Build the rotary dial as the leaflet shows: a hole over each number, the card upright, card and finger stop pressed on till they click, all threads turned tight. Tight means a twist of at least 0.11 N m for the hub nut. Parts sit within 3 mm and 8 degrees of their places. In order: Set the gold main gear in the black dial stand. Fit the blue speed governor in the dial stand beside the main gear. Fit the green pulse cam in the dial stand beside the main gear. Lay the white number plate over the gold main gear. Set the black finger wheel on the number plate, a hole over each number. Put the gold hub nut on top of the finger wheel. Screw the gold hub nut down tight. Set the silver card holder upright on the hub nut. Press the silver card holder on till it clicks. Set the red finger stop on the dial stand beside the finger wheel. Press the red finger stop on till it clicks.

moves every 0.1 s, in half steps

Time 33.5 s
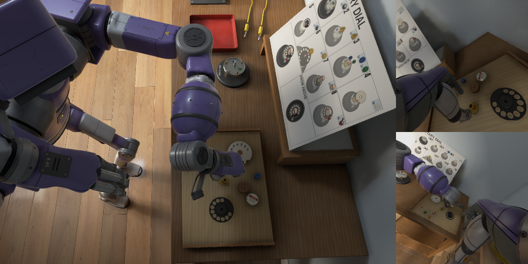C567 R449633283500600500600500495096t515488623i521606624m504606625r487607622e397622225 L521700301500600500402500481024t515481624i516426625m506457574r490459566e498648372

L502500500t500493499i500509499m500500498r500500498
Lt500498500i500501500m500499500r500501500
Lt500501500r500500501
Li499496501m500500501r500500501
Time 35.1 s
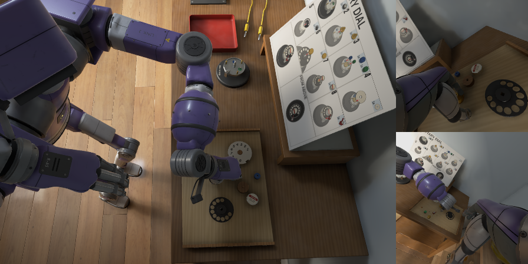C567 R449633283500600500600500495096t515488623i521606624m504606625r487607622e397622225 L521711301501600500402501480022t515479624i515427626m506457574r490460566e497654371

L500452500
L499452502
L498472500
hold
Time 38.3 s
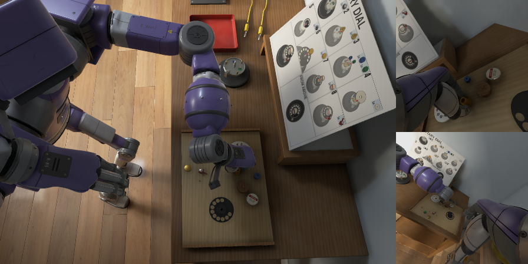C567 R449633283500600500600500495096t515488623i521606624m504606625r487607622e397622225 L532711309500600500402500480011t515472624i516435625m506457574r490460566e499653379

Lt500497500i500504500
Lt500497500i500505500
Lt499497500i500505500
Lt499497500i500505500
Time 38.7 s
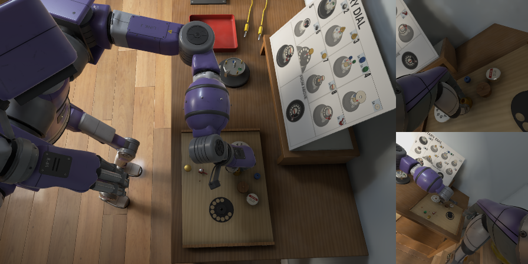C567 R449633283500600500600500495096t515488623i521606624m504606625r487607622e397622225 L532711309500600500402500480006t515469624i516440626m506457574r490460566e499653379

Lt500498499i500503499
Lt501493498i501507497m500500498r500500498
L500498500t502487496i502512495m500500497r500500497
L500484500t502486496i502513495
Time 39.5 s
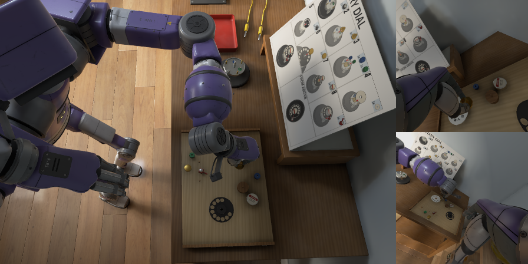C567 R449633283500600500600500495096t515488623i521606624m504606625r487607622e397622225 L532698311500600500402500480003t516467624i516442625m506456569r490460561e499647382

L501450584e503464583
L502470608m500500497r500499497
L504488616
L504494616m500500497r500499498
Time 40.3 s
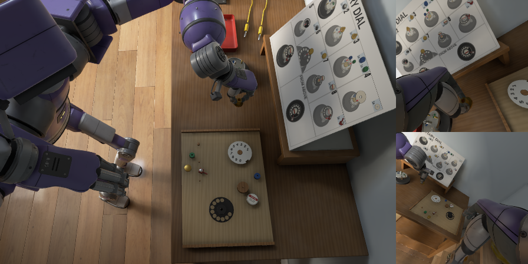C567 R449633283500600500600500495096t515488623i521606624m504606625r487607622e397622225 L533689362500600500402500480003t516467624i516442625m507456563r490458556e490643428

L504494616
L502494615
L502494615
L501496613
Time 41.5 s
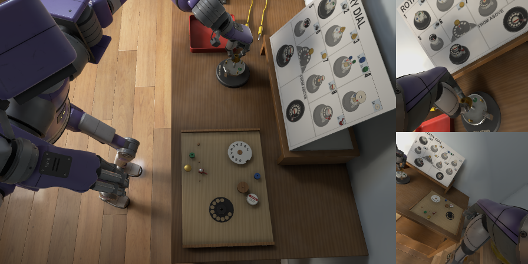C567 R449633283500600500600500495096t515488623i521606624m504606625r487607622e397622225 L534692402500600500402500480003t516467624i516442625m507455563r490457556e462647457

L502524500
L502524500
L500518500
L500516500
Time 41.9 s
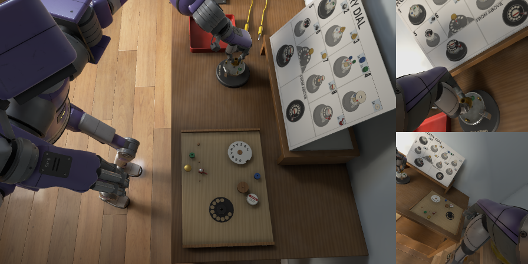C567 R449633283500600500600500495096t515488623i521606624m504606625r487607622e397622225 L534697402500600500402500480003t516467624i516442625m507455563r490457556e463648457

L500514500
L500508500
hold
hold
L500508500
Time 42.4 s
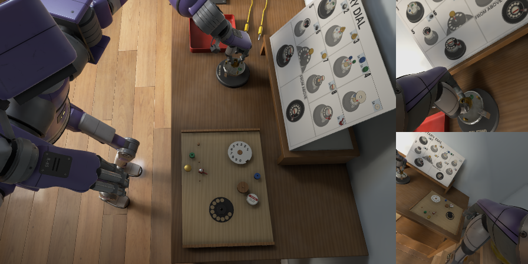C567 R449633283500600500600500495096t515488623i521606624m504606625r487607622e397622225 L534699402500600500402500480003t516467624i516442625m507455563r490457556e463648457

L500514500
L500518500
L500516498
L500510498
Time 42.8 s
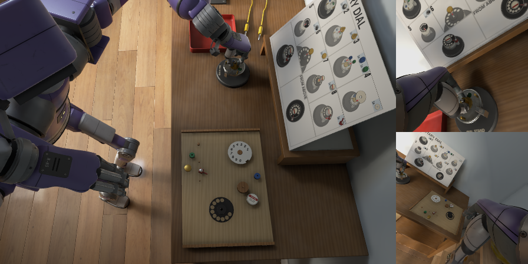C567 R449633283500600500600500495096t515488623i521606624m504606625r487607622e397622225 L534702402500600500402500480003t515467624i516442625m507455563r490457556e463649457

hold
L500500500
hold
Lt501490497i501509497
Lt500497499i500503499
Lt500501500i500499500
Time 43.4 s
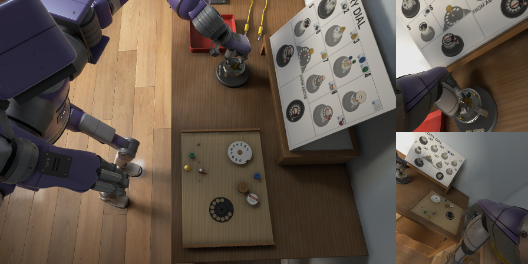C567 R449633283500600500600500495096t515488623i521606624m504606625r487607622e397622225 L534703402500600500402500480004t515467624i516442625m507455563r490457556e463649457

Lt500501500i500499500
Lt500502500i500499500
Lt500502500i500498500
Lt500502500
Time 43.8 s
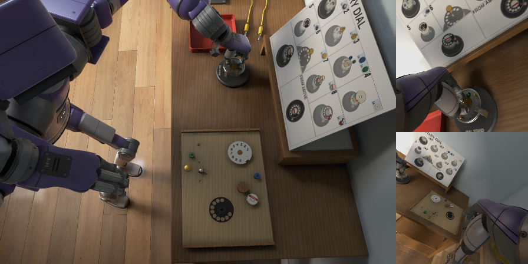C567 R449633283500600500600500495096t515488623i521606624m504606625r487607622e397622225 L534703402500600500402500480007t515469624i516440625m507455563r490457556e463649457

Lt500501500m500500501
L500494500i499498500m500500502r500502505
L500468500i499497500m500501507r500503506
L498444492500502500500m500501505r500502507
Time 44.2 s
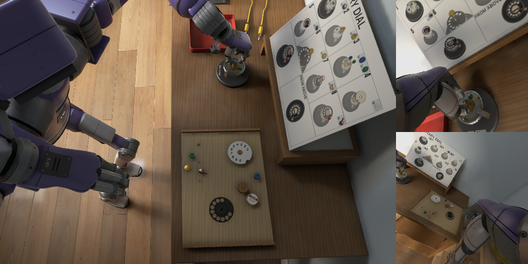C567 R449633283500600500600500495096t515488623i521606624m504606625r487607622e397622225 L534698402500600500402500480009t515471624i515436625m507456567r490460561e463648457

L498444455500512500500m500501507r500500505e524482486
L501454416500524500500m499500505r500500504e546480469
L501478391500532500500m499500505e558488456
L500500377500534500500e566492446
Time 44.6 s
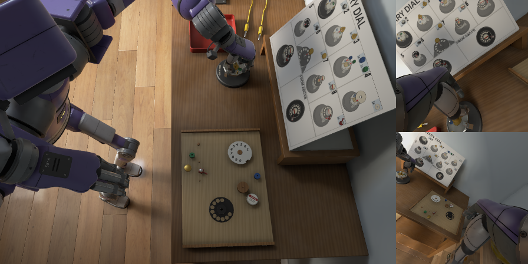C567 R449633283500600500600500495096t515488623i521606624m504606625r487607622e397622225 L534690383500600500400500499010t515471624i515435625m506457573r490460565e471645451

L500508369500536500500
L501510370500536500500m500500501
L503508372498536500500
L506510373500536500500
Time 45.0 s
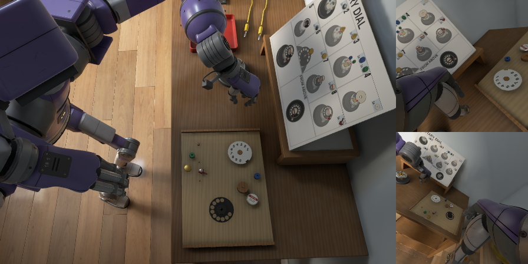C567 R449633283500600500600500495096t515488623i521606624m504606625r487607622e397622225 L534692354500600500404500526010t515471624i515435625m506457574r490460566e486645435

L510510375500534500500e551498410
L515508371498536500500e544498408
L522508372498536499500e539500401
L529510378498534499500
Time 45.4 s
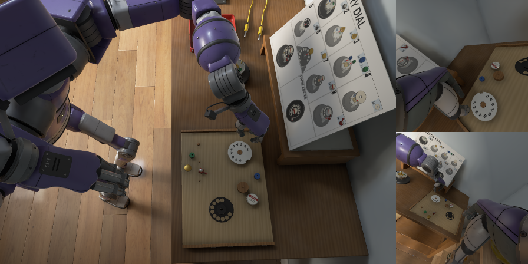C567 R449633283500600500600500495096t515488623i521606624m504606625r487607622e397622225 L538694326500600501414499551010t515471624i515435625m506457574r490460566e496644414

L539510382500534498500
L543512394500530498500
L534524426498520499500
L522536460498512499500
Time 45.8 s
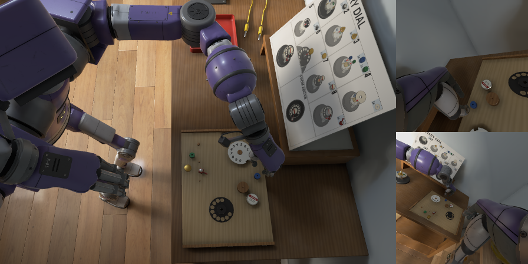C567 R449633283500600500600500495096t515488623i521606624m504606625r487607622e397622225 L546698306500600501426499567010t515471624i515435625m506457574r490460566e500648393

L513526487
hold
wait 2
L500500500
hold
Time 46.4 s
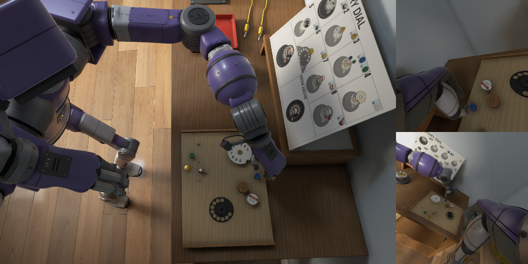C567 R449633283500600500600500495096t515488623i521606624m504606625r487607622e397622225 L547701305500600500426500568010t515471624i515435625m506457574r490460566e500650391

L500510500t500505500i500495500
L500528500
L500540500e500514498
L500542500e500514498
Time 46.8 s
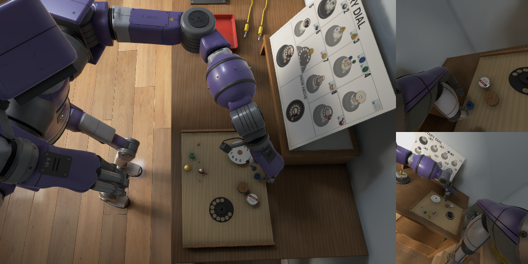C567 R449633283500600500600500495096t515488623i521606624m504606625r487607622e397622225 L547705305500600500426500568016t515475624i515431625m506457574r490460566e500652391

L500536500
L498526500
L500516502
hold
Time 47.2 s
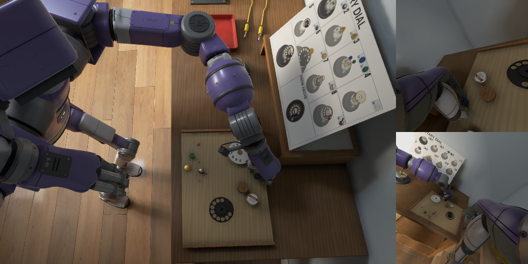C567 R449633283500600500600500495096t515488623i521606624m504606625r487607622e397622225 L546712305500600500426500568017t515476624i515430625m506457574r490460566e500655390

hold
hold
Lt501496500i500505500
hold
Li500505500
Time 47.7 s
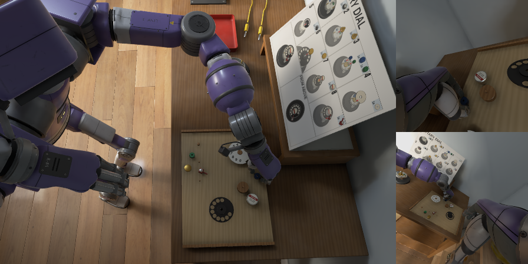C567 R449633283500600500600500495096t515488623i521606624m504606625r487607622e397622225 L547712305500600500426500568013t515473624i515433625m506457574r490460566e499655390

Lt500497501i500505500
Li500505500
Lt499497500i500505500
Lt500495500i501505500
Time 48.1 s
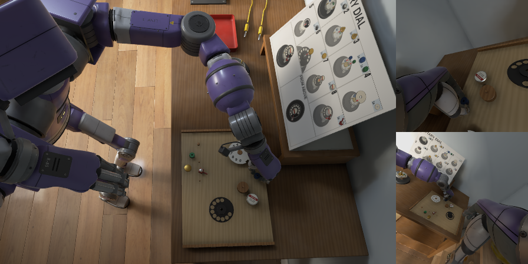C567 R449633283500600500600500495096t515488623i521606624m504606625r487607622e397622225 L547712305500600500426500568007t515470625i515439626m506457574r490460566e499655390

Lt500494500i501506500
Lt501496499i501504499
Lt501492497i501509497m500500498r500499498
Lt502487495i502513494m500500497r500500497
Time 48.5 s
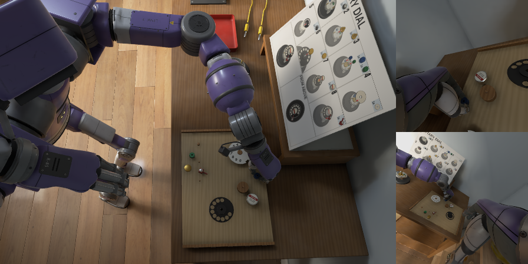C567 R449633283500600500600500495096t515488623i521606624m504606625r487607622e397622225 L547712305500600500426500568005t515469625i516440626m506457574r490460565e499655390

Li502512495
Lt501485496i502513496m500500497r500500497
Lm500500497r500500497
L500490500m500500497
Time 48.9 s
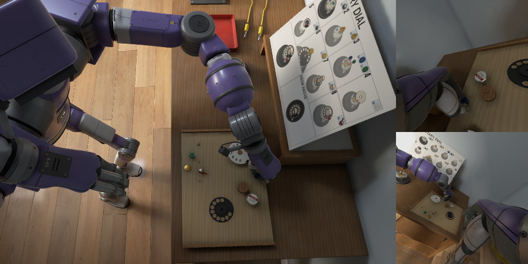C567 R449633283500600500600500495096t515488623i521606624m504606625r487607622e397622225 L547712305500600500426500568004t515468624i516441626m506456570r490460561e499655390

L500470500t502487496i502514495m500500497r500499497
L499442504500498500500
L497416513500496500500m500500497r500499497
L493420543500488502500e498452544
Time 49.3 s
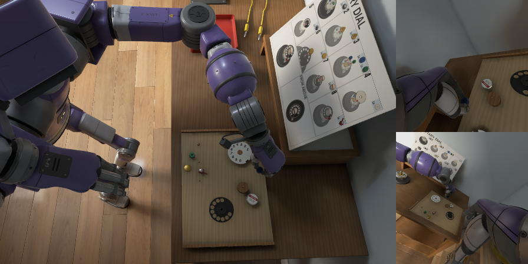C567 R449633283500600500600500495096t515488623i521606624m504606625r487607622e397622225 L546698307500600500425501566005t515468624i516441626m506456567r490459558e500650392

L489446587500478502500m500500497r500499498
L488472616500468500500
L486486626500464500500i502513495m500499497r500499499
L484492625500466502500e470488599
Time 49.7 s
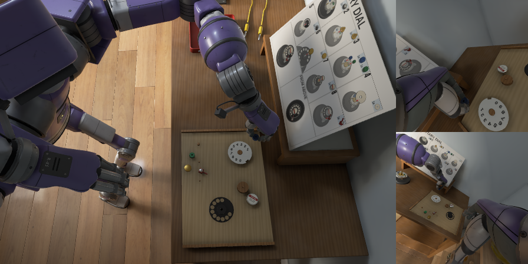C567 R449633283500600500600500495096t515488623i521606624m504606625r487607622e397622225 L544692329501600499413501549005t515469624i516441626m506456564r490458556e497645412

L484496625500466502500
L485496629502464501500
L486496626502464501500
L486494626500464500500
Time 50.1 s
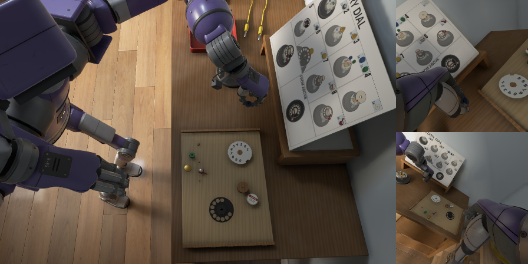C567 R449633283500600500600500495096t515488623i521606624m504606625r487607622e397622225 L540691359500600500402500521005t515469624i516441625m506455563r490458556e487644433

L485496629500464500500
L485496629502464501500e437496574
L484494627502466501500
L485494622500466502500
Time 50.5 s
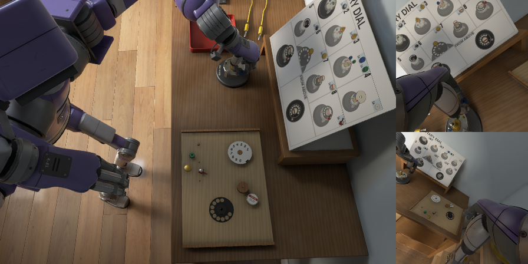C567 R449633283500600500600500495096t515488623i521606624m504606625r487607622e397623225 L536689388500600500400500494005t515469624i516441625m506455563r490458556e473645449

L487496620500466502500
L488506599502472501500
L491522568502482500500
L496526536500490500500
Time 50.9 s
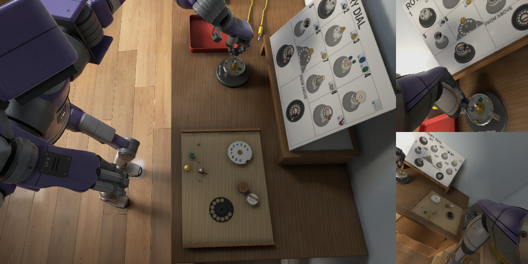C567 R449633283500600500600500495096t515488623i521606624m504606625r487607622e397622225 L534692407500600500403500476005t515469624i516441625m506455563r490458556e461647458

L499514515
hold
L500500500502500500500
hold
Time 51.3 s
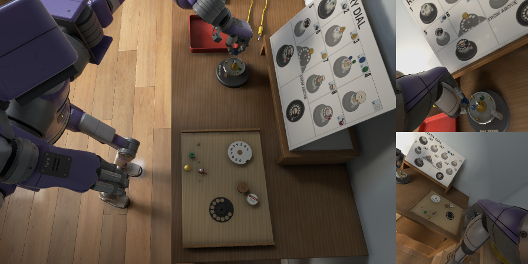C567 R449633283500600500600500495096t515488623i521606624m504606625r487607622e397622225 L534693408500600500403500475005t515469624i516441625m506455563r490458556e460647459

Lt503486496i502512496r500499500
L500508500
L502522501
L502532501
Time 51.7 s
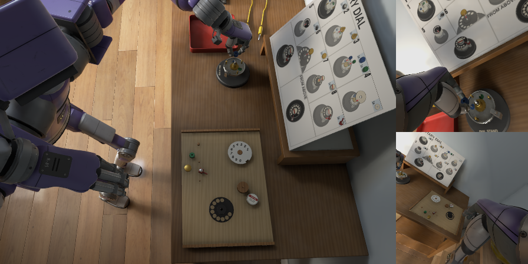C567 R449633283500600500600500495096t515488623i521606624m504606625r487607622e397622225 L534696408500600500403500475005t516468624i516441625m506455563r490457556e460647459

L502534501
L502528501
L500520500
L500512500
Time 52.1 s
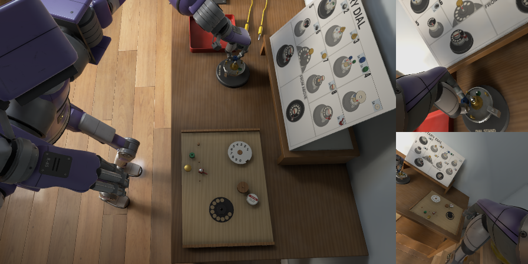C567 R449633283500600500600500495096t515488623i521606624m504606625r487607622e397622225 L534701408500600500403500475005t516468624i516441625m506455563r490457556e460649459

hold
hold
hold
L500508500
L500514500
